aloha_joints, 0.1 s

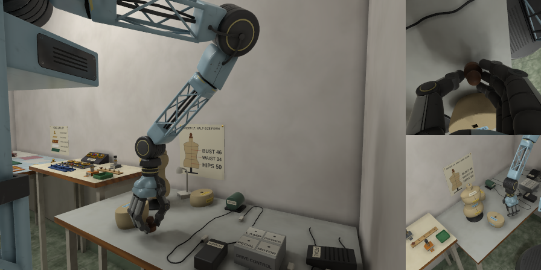R joints 59 88 35 124 -124 44 -63, 421 -112 49, -3 3 -100, -77 64 4, 33, tips 0 -31 175, 30 20 177, 0 26 178, -30 19 177. Torso joints 764. Camera -273 -475 415, 97 23 -6, 23 -97 0
[1.037, 1.534, 0.609, 2.164, -2.164, 0.775, -1.107, 0.22, 0.000, -0.031, 0.175, 0.030, 0.020, 0.177, 0.000, 0.026, 0.178, -0.030, 0.019, 0.177, 0.764]

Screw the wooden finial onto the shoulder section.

[0.992, 1.439, 0.638, 2.237, -2.099, 0.769, -1.163, 0.12, 0.000, -0.026, 0.174, 0.030, 0.019, 0.176, 0.000, 0.019, 0.176, -0.030, 0.020, 0.177, 0.761]
